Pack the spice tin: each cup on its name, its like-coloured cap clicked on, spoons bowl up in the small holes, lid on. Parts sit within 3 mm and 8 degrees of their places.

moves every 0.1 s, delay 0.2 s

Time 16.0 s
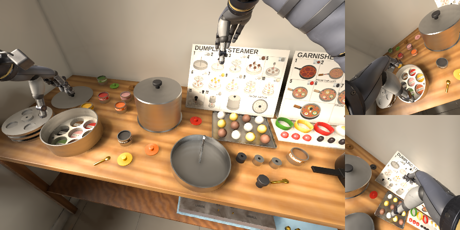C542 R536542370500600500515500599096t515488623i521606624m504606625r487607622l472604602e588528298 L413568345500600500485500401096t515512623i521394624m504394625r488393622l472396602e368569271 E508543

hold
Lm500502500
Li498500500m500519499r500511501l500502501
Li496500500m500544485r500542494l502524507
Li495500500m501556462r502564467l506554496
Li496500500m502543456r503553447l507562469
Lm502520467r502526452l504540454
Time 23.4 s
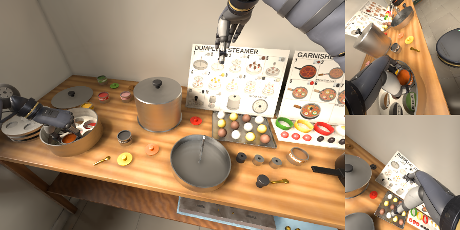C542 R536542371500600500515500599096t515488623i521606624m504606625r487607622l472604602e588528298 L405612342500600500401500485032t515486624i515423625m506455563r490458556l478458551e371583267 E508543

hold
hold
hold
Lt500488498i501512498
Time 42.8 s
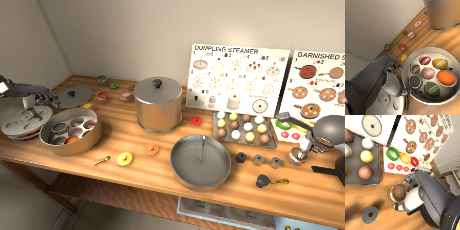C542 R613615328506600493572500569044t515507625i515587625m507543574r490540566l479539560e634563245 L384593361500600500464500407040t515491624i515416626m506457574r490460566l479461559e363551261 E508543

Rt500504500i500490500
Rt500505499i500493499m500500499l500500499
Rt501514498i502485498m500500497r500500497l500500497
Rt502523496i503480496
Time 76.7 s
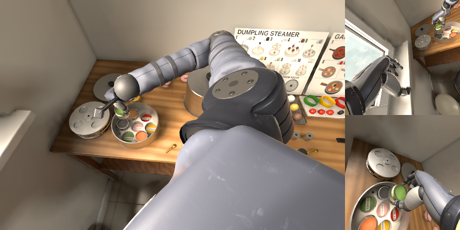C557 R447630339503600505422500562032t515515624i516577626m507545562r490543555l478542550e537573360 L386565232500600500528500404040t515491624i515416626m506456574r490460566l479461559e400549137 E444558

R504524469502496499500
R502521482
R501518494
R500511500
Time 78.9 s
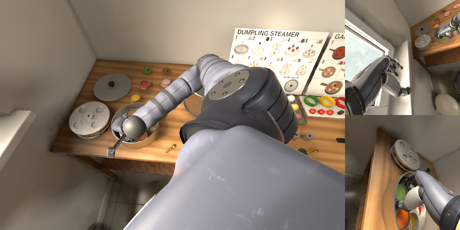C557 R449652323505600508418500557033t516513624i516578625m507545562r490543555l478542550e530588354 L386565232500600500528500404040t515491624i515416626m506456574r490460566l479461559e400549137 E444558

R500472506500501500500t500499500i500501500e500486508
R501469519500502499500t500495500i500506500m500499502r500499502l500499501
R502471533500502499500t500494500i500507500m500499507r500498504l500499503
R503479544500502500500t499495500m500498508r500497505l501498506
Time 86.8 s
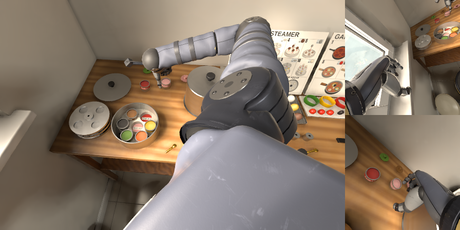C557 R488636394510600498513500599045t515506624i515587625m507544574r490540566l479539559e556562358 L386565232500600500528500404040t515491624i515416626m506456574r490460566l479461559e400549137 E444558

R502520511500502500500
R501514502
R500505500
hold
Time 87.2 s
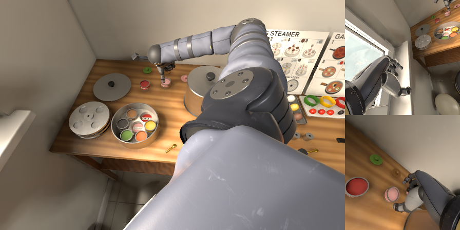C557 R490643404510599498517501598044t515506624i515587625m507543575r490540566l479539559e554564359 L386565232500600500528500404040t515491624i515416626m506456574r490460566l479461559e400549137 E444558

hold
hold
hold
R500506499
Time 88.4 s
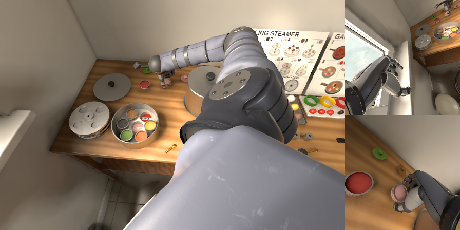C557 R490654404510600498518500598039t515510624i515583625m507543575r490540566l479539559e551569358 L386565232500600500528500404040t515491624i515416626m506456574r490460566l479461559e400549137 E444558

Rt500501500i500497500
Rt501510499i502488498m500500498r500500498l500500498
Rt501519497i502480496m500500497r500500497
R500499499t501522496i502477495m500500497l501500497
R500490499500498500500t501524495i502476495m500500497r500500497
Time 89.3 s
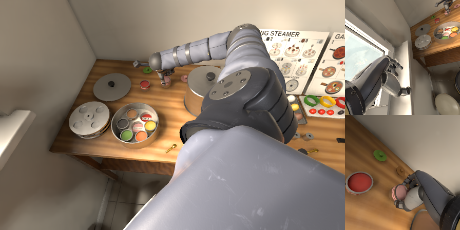C557 R490646402510599499510500600030t515515624i515578625m507543569r490540561l479540555e554565358 L386565232500600500528500404040t515491624i515416626m506456574r490460566l479461559e400549137 E444558

R483469464500481500500
R480479458500481500500m500500497r500501498l500501498
R478486456500481500500
R478493454500481500500
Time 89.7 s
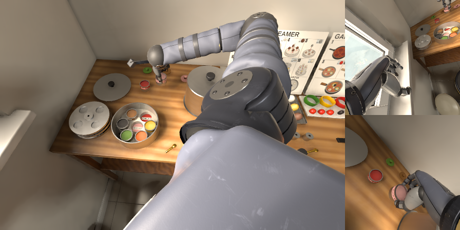C557 R483632388510599502482500598031t515515624i515577625m507543566r490540558l479540553e560558358 L385565233500600500528500404040t515491624i515416626m506456574r490460566l479461559e399549137 E444558

R478496453499481500500m500501498r499501499l500501499
R479499452499482500500
R479501452500482500500e486510503
R478503453500481500500m500501499r500501499l500501499
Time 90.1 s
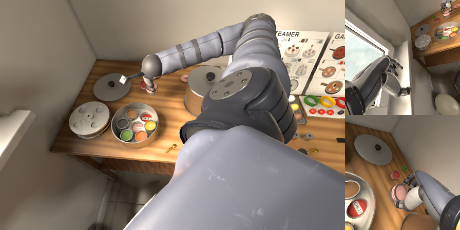C557 R474630371509599504458500591031t515515624i515577625m507544564r490541557l479541552e558560358 L386565232500600500528500404040t515491624i515416626m506456574r490460566l479461559e400549137 E444558

R478504454499481500500
R479509454499481500500
R480514456500482500500
R483521463500483500500
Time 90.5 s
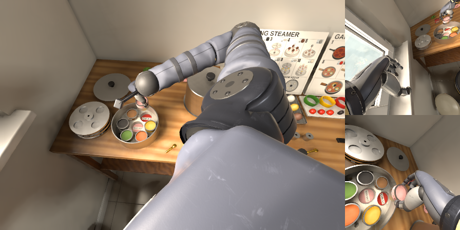C557 R464632348508599507432500574031t515515624i515577625m507545563r490542556l478542551e550568359 L386565233500600500528500404040t515491624i515416626m506456574r490460566l479461559e400549137 E444558

R488527473499485500500
R494526486499490500500
R499521496
R500511501500499501500e499501500
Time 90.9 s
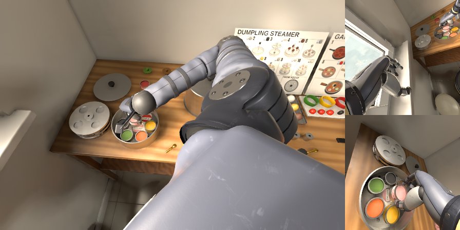C557 R458642336507599508418501557031t515515624i515577626m507545563r490542556l478542551e544577358 L386565233500600500528500404040t515491624i515416626m506456574r490460566l479461559e400549137 E444558

hold
R500499500
hold
hold
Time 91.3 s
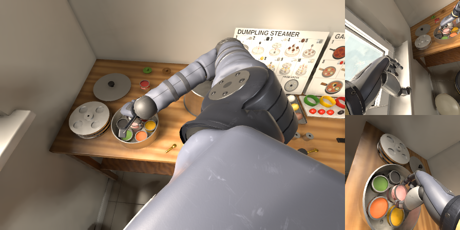C557 R458645336506600508418500557031t515515624i515577626m507545563r490542556l478542551e544577358 L386565232500600500528500404040t515491624i515416626m506456574r490460566l479461559e400549137 E444558

Rt500523495r500501499
R501502500
R500505501
R500508500
R500511499
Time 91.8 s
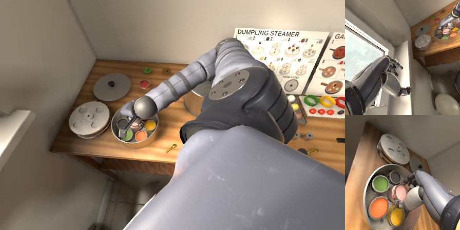C557 R458646336506600508418500557032t514515624i515577626m507545563r490543556l478542550e544577357 L386565232500600500528500404040t515491624i515416626m506456574r490460566l479461559e400549137 E444558

R501513500
R500513500
R500509500
hold
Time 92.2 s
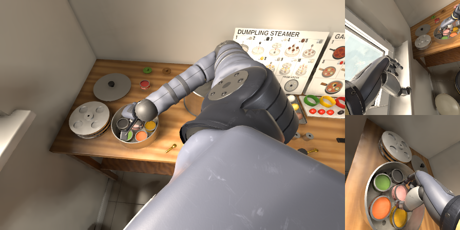C557 R458651336506600508418500557032t514515624i515577626m507545563r490543556l478542550e544579357 L386565233500600500528500404040t515491624i515416626m506456574r490460566l479461559e400549137 E444558

hold
hold
Rt501512499i502487498
R500499500t499500500i500499500
R500498500t500498500i500502500
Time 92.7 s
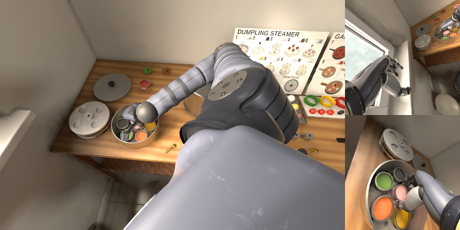C557 R458652336506600508418500557032t514515624i515577626m507545563r490543556l478542550e544580356 L386565233500600500528500404040t515491624i515416626m506456574r490460566l479461559e400549137 E444558

R500495501t500498500i500503500
R500484502500502500500t500497500i500504500
R500473506500505500500t500499500i500501500
R501469520500509500500t501494500i500507500m500499504r500499502l500499501
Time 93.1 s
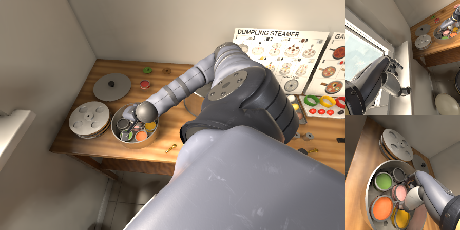C557 R458651336506600508418500557036t514512624i515580626m507545563r490543556l478542550e544579357 L386565232500600500528500404040t515491624i515416626m506456574r490460566l479461559e400549137 E444558

R502472534500511500500m500499506r500498506l501498505
R503480545500512500500t501496500r500499504l500498504
R503488550500513500500m500500506r500498504l501498506e507482504
R503493552500514500500m500500506r500499505
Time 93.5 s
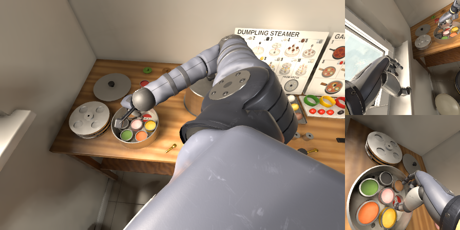C557 R459639347506600507426500567044t515507624i515586626m507544567r490541559l478540553e547572359 L386565233500600500528500404040t515491624i515416626m506456574r490460566l479461559e400549137 E444558

R502496552500514500500l501499504
R503499552500513500500r500501503
R503501552500513500500r500500502
R503502552501513500500l500500501
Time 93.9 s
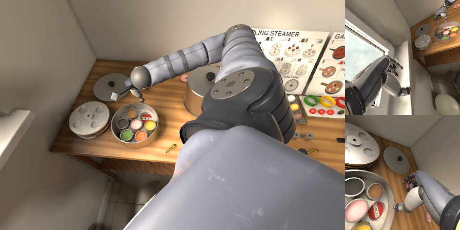C557 R460636369508600505442500581045t515506624i515587626m507544573r490540564l479539558e549567360 L386565232500600500528500404040t515491624i515416626m506456574r490460566l479461559e400549137 E444558

R503504551501513500500
R502508546500512500500
R502512538500510500500
R501515523501506500500
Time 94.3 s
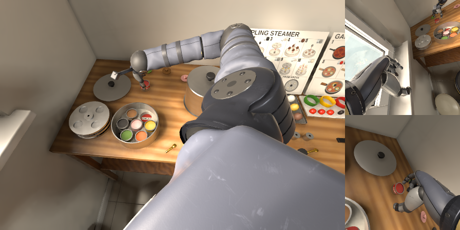C557 R462637391509600504458500591045t515506624i515587626m507544574r490540566l479539559e545568360 L386565232500600500528500404040t515491624i515416626m506456574r490460566l479461559e400549137 E444558

R501516509501503500500
R501510501e496501500
R500503499
hold
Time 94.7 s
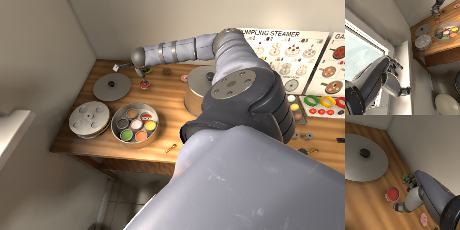C557 R462644400510600503466501594045t515506624i515587626m507544574r490540566l479539560e542571360 L386565232500600500528500404040t515491624i515416626m506456574r490460566l479461559e400549137 E444558

hold
R500511500
R500521500
R499523499
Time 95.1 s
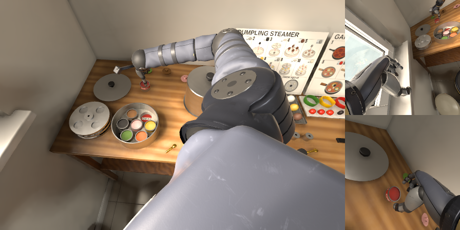C557 R462645400509600503466500594045t515506624i515587626m507544574r490540566l479539560e542572360 L386565232500600500528500404040t515491624i515416626m506456574r490460566l479461559e400549137 E444558

R500519500t500505500i500497500
R500512499t500513500i500489500
R501505500
R500501500t500511500i500489500
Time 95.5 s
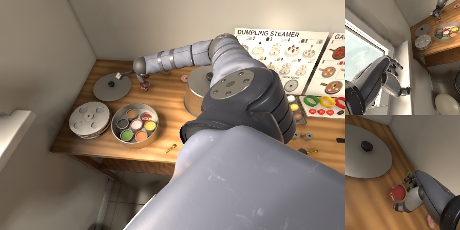C557 R462654399509600503466500594042t515508624i515586626m507544574r490540566l479539560e540575359 L386565232500600500528500404040t515491624i515416626m506456574r490460566l479461559e400549137 E444558

Rt500501500i500497500
Rt501510499i502488498m500500498r500501498l500501498
Rt502519497i503480496m500500497r500500497l501500497
R500499500t502522496i503478495
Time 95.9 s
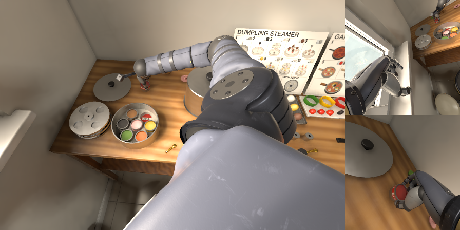C557 R462654400509600503466500594033t515514625i514580626m507544574r490540566l479539560e540576359 L385565233500600500528500404040t515491624i515416626m506456574r490460566l479461559e400549137 E444558

R500490499500499500500t502525495i502476495m500500497r500500497l501501497
R500479500500498500500m500500497r500500497l501500497
R501465501500494500500m500500497
R500456499500491500500m500500497r500500497l500500498
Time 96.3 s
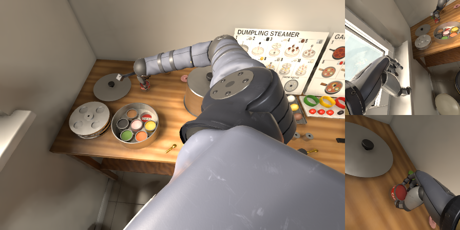C557 R462652399509599503465500594031t515515624i516578625m507544570r490540562l479540556e541574359 L386565232500600500528500404040t515491624i515416626m506456574r490460566l479461559e400549137 E444558

R501456496500490500500
R501464490500491500500m500500497r499501497l500501498
R503478476500491500500
R504490462500490500500m500500497l500501498
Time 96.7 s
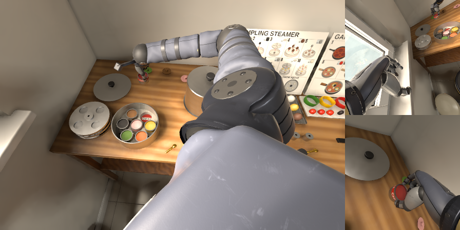C557 R462634398509599505453500588031t515515624i515578625m507544567r491540559l479540553e548566360 L385565233500600500528500404040t515491624i515416626m506456574r490460566l479461559e400549137 E444558

R506498453499489500500
R506500450499489500500m500501498r500501499l500501499
R506500449500489500500
R506500449500489500500
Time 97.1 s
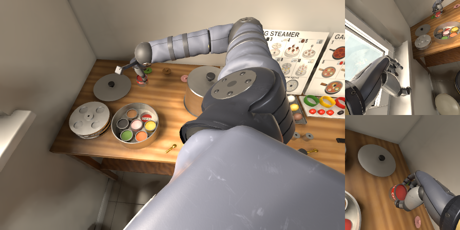C557 R463630384508599506442500582031t515515624i515578625m507544564r490541557l479541552e553563359 L386565232500600500528500404040t515491624i515416626m506456574r490460566l479461559e400549137 E444558

R506500449499488500500r500501499
R506501451499489500500e503498499
R505508460500490500500e499501500
R503516472500491500500
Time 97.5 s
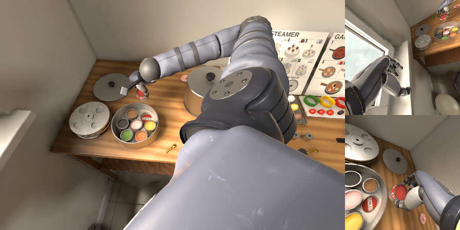C557 R466630362507600507429500570031t515515624i515578625m507545563r490542557l478541551e557561358 L386565232500600500528500404040t515491624i515416626m506456574r490460566l479461559e400549137 E444558

R501525485499492499500
R500530495499493499500
R501527500500496500500
R501520500
